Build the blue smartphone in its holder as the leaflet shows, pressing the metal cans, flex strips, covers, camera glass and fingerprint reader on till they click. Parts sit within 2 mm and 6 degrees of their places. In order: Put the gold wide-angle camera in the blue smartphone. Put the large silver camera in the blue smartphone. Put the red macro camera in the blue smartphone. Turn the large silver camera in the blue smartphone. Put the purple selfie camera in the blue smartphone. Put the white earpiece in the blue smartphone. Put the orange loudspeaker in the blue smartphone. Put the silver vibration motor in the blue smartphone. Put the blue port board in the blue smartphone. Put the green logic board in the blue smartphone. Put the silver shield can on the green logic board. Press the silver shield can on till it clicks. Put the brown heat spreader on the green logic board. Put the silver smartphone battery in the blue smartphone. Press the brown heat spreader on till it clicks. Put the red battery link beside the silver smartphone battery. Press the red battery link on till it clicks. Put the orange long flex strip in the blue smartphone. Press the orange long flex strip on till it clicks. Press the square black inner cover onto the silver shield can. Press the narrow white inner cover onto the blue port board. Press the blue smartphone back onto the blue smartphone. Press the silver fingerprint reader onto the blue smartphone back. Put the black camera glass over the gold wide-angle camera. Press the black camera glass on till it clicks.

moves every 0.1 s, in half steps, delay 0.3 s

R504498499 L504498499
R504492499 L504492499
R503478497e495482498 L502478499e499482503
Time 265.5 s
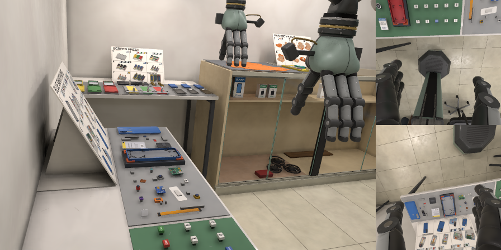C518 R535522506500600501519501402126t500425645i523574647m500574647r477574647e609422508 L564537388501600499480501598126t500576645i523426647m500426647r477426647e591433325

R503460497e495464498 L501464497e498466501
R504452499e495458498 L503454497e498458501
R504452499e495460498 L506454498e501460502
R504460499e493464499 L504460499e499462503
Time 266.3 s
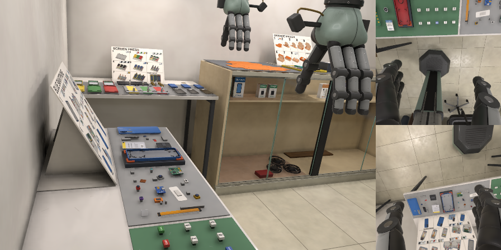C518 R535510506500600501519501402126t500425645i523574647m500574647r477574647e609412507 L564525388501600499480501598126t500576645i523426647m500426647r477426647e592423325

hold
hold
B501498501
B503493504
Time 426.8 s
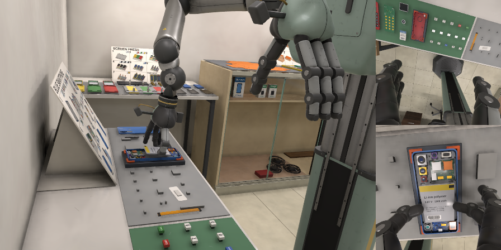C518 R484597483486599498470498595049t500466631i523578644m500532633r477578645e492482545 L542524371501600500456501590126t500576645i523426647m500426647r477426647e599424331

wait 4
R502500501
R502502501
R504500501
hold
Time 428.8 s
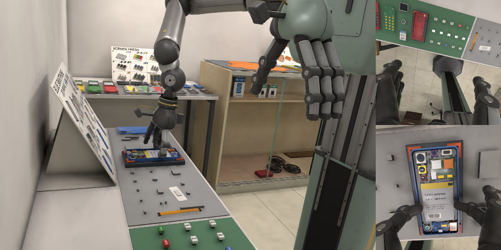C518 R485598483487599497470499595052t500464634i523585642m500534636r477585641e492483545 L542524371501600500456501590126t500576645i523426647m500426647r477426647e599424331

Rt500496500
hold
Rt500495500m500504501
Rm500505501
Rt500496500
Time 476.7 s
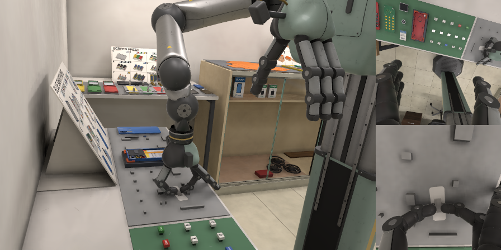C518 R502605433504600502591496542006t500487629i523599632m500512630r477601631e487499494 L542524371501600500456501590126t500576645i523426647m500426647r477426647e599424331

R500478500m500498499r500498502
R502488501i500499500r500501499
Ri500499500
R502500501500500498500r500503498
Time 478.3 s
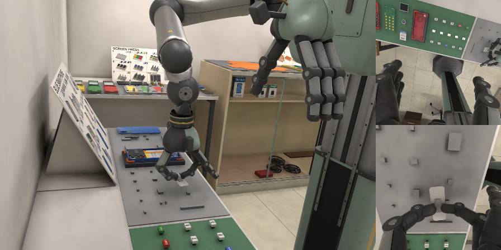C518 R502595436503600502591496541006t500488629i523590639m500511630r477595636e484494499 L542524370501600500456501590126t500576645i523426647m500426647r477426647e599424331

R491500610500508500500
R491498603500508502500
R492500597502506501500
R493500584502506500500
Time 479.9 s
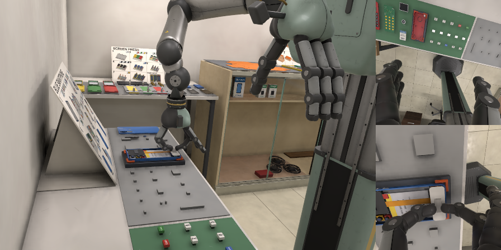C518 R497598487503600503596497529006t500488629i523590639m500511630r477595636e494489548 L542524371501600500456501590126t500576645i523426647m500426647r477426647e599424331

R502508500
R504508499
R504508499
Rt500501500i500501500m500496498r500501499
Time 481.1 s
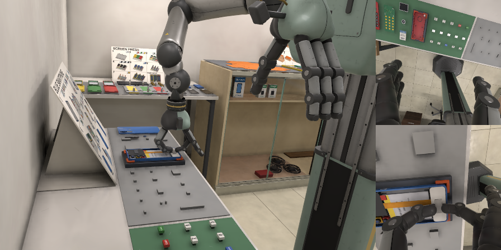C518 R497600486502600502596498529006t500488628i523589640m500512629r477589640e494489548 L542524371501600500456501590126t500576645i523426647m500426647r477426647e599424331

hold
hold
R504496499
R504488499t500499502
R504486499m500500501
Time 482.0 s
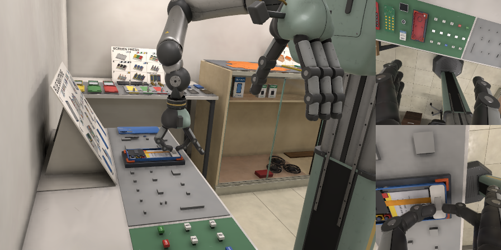C518 R497598486502600502596497529009t500487628i523591639m500513630r477589640e494489548 L542524371501600500456501590126t500576645i523426647m500426647r477426647e599424331

Rt500499501r500508493
R500496502500498500500t500497501i500508493m500502501r500504496
R496488507500494500500t500494500m500505500r500504496
R488480518500486500500t500491500i500506495m500509500
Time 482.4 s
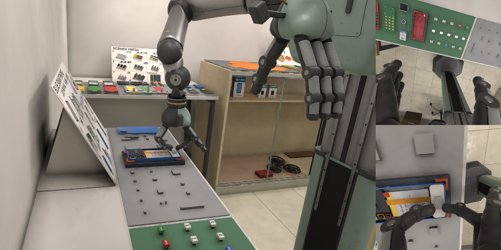C518 R497597486502600502596497529010t500486628i523595636m500513630r477597634e494489548 L542524371501600500456501590126t500576645i523426647m500426647r477426647e599424331

R471484540500470500500t500489500m500511500r500504496
R456492563498454500500t500488500m500512500e525476541
R442498579499442502500t500487501m500512501e531476548
R437500584499436502500t500490502m500509501r500507494e532480545
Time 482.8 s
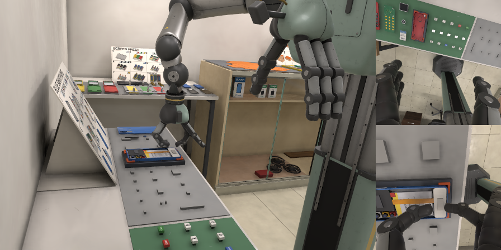C518 R495595489503600502593497537021t500480629i523599632m500519630r477598633e495487550 L542524371501600500456501590126t500576645i523426647m500426647r477426647e599424331

R434500589498434500500
R435498587498434500500r500504496
R435498587500434502500
R435498587500434502500
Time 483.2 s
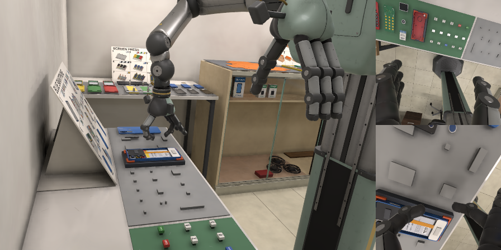C518 R482595507501600502568498573046t500468630i523602630m500531631r477600632e502482561 L542524371501600500456501590126t500576645i523426647m500426647r477426647e599424331

R436498589499434502500r500504497
R436498589499434502500r500504496
R440498581500438500500r500504496
R445498574500442500500r500504497
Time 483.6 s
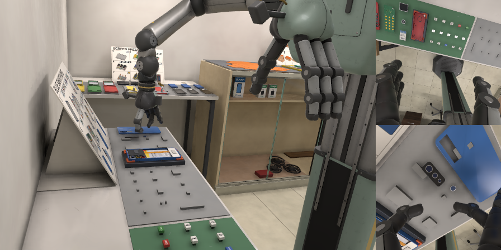C518 R468595526501600501526499597050t500465630i523602630m500533632r477599633e508480567 L542524371501600500456501590126t500576645i523426647m500426647r477426647e599424331

R457504558500454502500
R469512541500466502500e486500485
R485518520500482500500r500501499
R496516507
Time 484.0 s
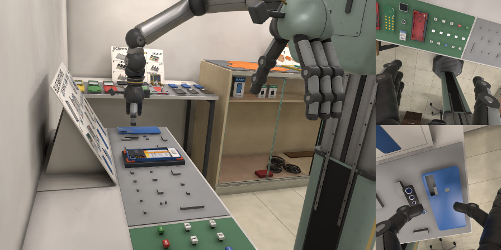C518 R455595543501600500482500598050t500465631i523602630m500533632r477601631e509479568 L542524371501600500456501590126t500576645i523426647m500426647r477426647e599424331

R504510499
R504502499500500502500
R504498499
hold
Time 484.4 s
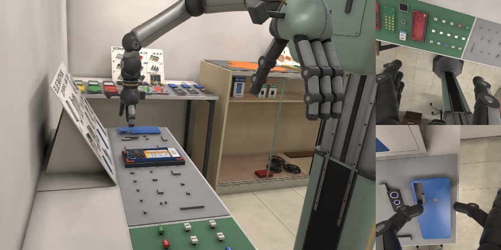C518 R452599547501600500471500596050t500465631i523602630m500533632r477603629e506480566 L542524371501600500456501590126t500576645i523426647m500426647r477426647e599424331

hold
hold
hold
hold
R503496497
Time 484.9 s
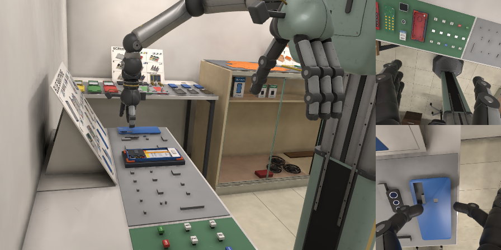C518 R452599547500600500471500596050t500465631i523602630m500533632r477603629e507480566 L542524371501600500456501590126t500576645i523426647m500426647r477426647e599424331

hold
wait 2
R502504500
R500512502
R500514502
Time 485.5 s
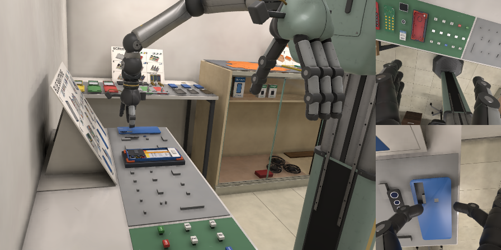C518 R452599547500600500471500596050t500465631i523602630m500533632r477603629e507480566 L542524371501600500456501590126t500576645i523426647m500426647r477426647e599424331

R502514501
R504510499
R503506497
hold
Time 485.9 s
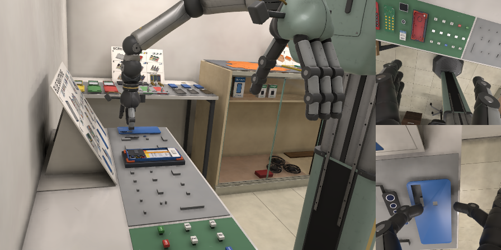C518 R451602547500600500471500596050t500465631i523602630m500533632r477603629e506481565 L542524371501600500456501590126t500576645i523426647m500426647r477426647e599424331

R502498500
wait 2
R502502500
R502506500t500501499m500499499
Rt500502500m500497499r500499501
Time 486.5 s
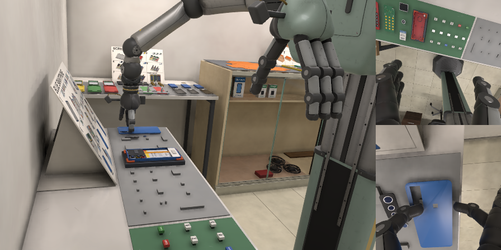C518 R451603547500600500471500596049t500466630i523602630m500533632r477603629e505482564 L542524371501600500456501590126t500576645i523426647m500426647r477426647e599424331

Rt500503500i500497502m500493498r500495504
R500502502502500501500t500504500i500493506m500492498r500494505
Rt500503499m500495498r500494505
Rt500504499i500494505m500496499r500494505
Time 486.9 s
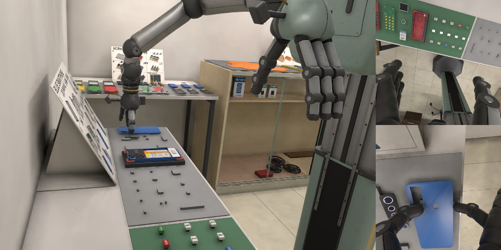C518 R452604547500600500471500596047t500467629i523602630m500531631r477602629e505482564 L542524371501600500456501590126t500576645i523426647m500426647r477426647e599424331

Rt500505499i500495504r500494505
R503490503i500495503m500494498r500493505
R503478503i500496503r500494504
R502476500t500507499i500496502m500492498
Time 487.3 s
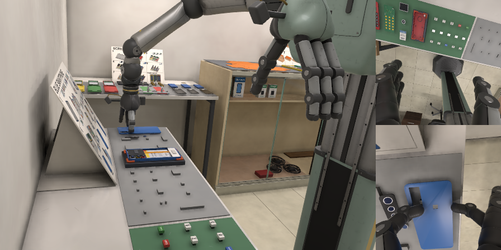C518 R451604547500600500470500595044t500467629i523596635m500528630r477596634e505482564 L542524371501600500456501590126t500576645i523426647m500426647r477426647e599424331

R503478497i500494504r500496503
Ri500496503r500495503
Ri500495503m500491497r500496502
Ri500498501r500499500
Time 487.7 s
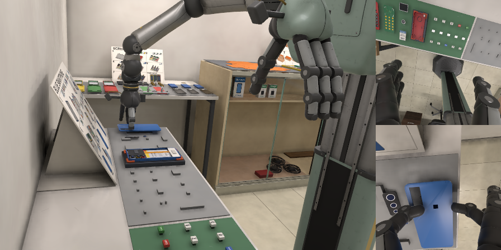C518 R451600547500600501471499596043t500468629i523590639m500529631r477589640e506481565 L542524371501600500456501590126t500576645i523426647m500426647r477426647e599424331

Ri500500499r500499500
R502494500i500499500r500497501
R503482497i500497501r500496502
R504470493i500494503r500495502
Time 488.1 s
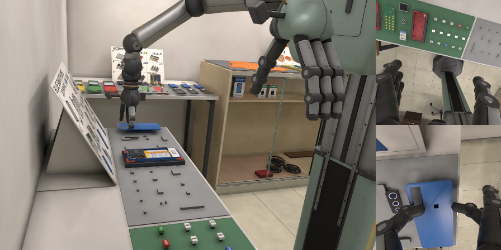C518 R452599547500600501471499596043t500468630i523585642m500530631r477585642e506480566 L542524371501600500456501590126t500576645i523426647m500426647r477426647e599424331

R512470468
R522478441i500495502r500496502
R528488416
R532494399500500498500
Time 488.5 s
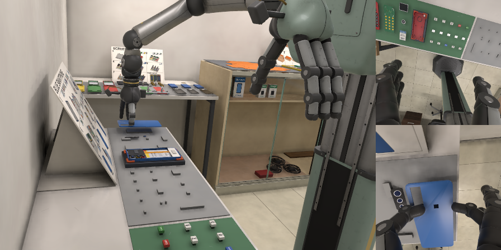C518 R452596546500600501471499596043t500469630i523582643m500530631r477580644e508479567 L542524371501600500456501590126t500576645i523426647m500426647r477426647e599424331

R535498392e468500465
R537498394502502500500e462502456
R537498394e461506450
R537498396500500498500e462510448
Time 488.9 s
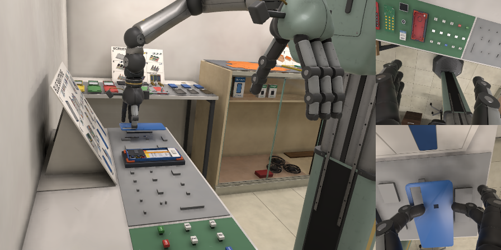C518 R458594527500600501471499596043t500469630i523578645m500530631r477578645e505479565 L542524371501600500456501590126t500576645i523426647m500426647r477426647e599424331

R535498396e460506442
R533498403
R530498414500502500500
R528500425
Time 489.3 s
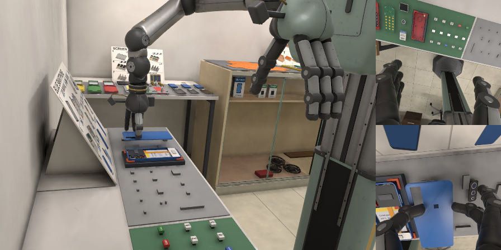C518 R465594504501600501471499596043t500469630i523578645m500530631r477577645e498480555 L542524371501600500456501590126t500576645i523426647m500426647r477426647e599423331

R522502441
R516506457
R511512477
R504514493
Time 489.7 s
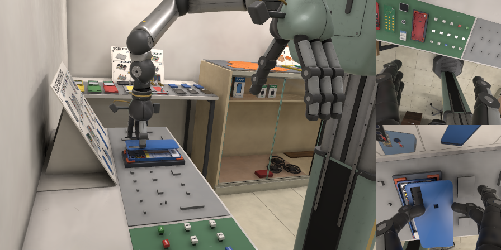C518 R470594486501600502472499596043t500469630i523578645m500530631r477577645e491482544 L542524371501600500456501590126t500576645i523426647m500426647r477426647e599424331

R502510500
hold
hold
hold
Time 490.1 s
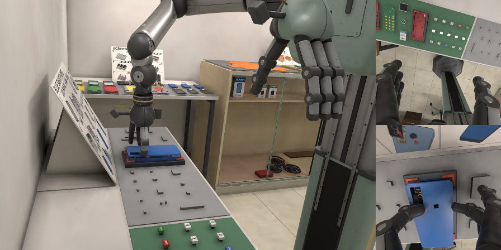C518 R471597481501600502472499596043t500469630i523578645m500530631r477577645e489484539 L542524371501600500456501590126t500576645i523426647m500426647r477426647e599424331

R502500501
R502502501
hold
hold
hold
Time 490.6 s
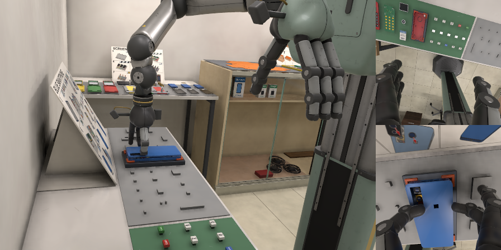C518 R471597482501600501472499596043t500469630i523578645m500530631r477577645e489484539 L542524371501600500456501590126t500576645i523426647m500426647r477426647e599424331

R502502500
R502506500
R502508500
R502508500
R502508500
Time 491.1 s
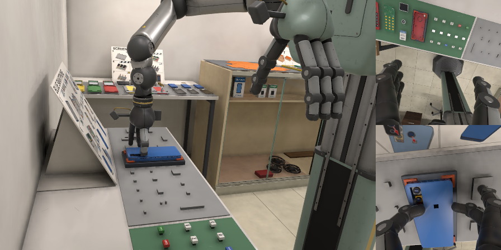C518 R471598482501600501472499596043t500469630i523578645m500530631r477577645e489484538 L542524371501600500456501590126t500576645i523426647m500426647r477426647e599424331

R502508500t500503499i500502499m500493499r500502499
Ri500505498r500505497
Ri500507497r500507496
R502502500
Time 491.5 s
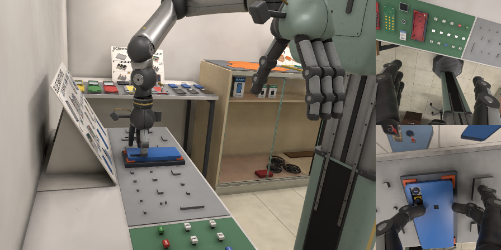C518 R471599482501600502472499596042t500470629i523578645m500530630r477577645e489485538 L542524371501600500456501590126t500576645i523426647m500426647r477426647e599424331

R502498500i500504498r500505498
R502496500
hold
Ri500502499r500501499
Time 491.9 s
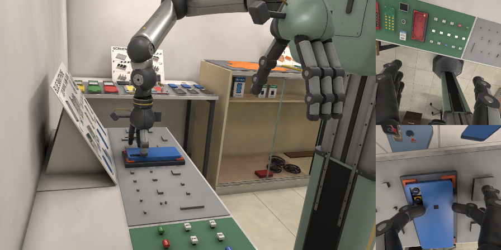C518 R471599482501600502472499596042t500470629i523584642m500530630r477583642e489485538 L542524371501600500456501590126t500576645i523426647m500426647r477426647e599424331

hold
Rt500503499m500495499
Rt500501500i500499500m500498500r500501500
Rt500499500m500501500r500500501
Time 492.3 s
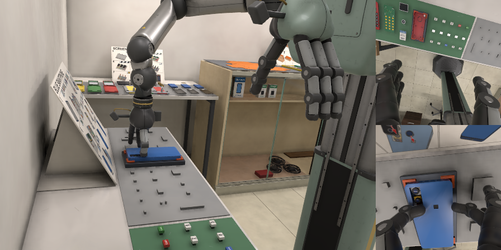C518 R471599482501600502472498596042t500469629i523586641m500529631r477586641e489485538 L542524371501600500456501590126t500576645i523426647m500426647r477426647e599424331

hold
Rt500498500m500501500
Rt500497500m500502500
Rt500495501m500504502
Rt500494501m500503502r500500499
Rt500493502
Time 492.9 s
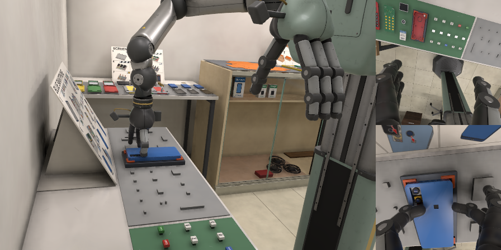C518 R471599482501600502472499596043t500469629i523585641m500530631r477587641e489485538 L542524371501600500456501590126t500576645i523426647m500426647r477426647e599424331

Ri500505497r500505497
Rt500498501i500508496r500508495
Rt500499501i500507496
Ri500504497
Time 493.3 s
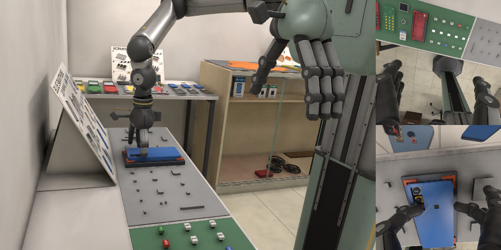C518 R471598482501600501472499596051t500465630i523585641m500533632r477586641e489485538 L542524371501600500456501590126t500576645i523426647m500426647r477426647e599424331

Ri500501499r500501499
Rt500499501r500501499
Rr500501499
R502494501r500501499
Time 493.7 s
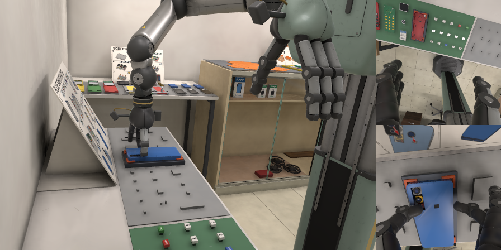C518 R471598482501600501472499596051t500464631i523592637m500533633r477591639e489485538 L542524371501600500456501590126t500576645i523426647m500426647r477426647e599424331

R502486501r500500499
R502482500t500500501i500502498r500508494
R502486500t500501500i500505496r500510492
R502492500i500507495
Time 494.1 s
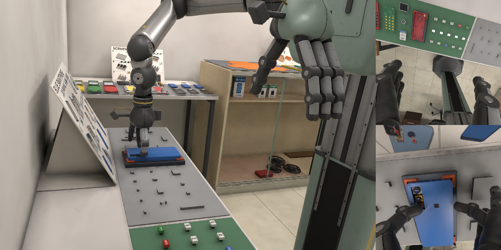C518 R471598482501600501472499596052t500464631i523594636m500533633r477588641e489485539 L542524371501600500456501590126t500576645i523426647m500426647r477426647e599424331

Ri500507495r500508494
hold
Ri500502498
R504498501t500502497m500498498r500509492
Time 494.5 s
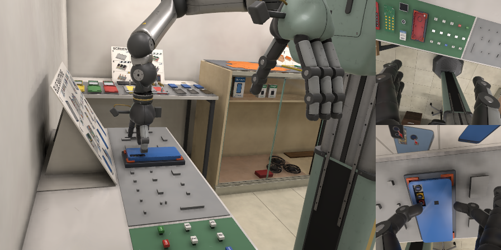C518 R471596482501600501472499596052t500464632i523598633m500533633r477591638e489483539 L542524371501600500456501590126t500576645i523426647m500426647r477426647e599424331

R515498502t500505498m500495498r500508493
R530498505t500509498m500492498
R543498506498502500500t500511499m500489499
R553498507m500490500
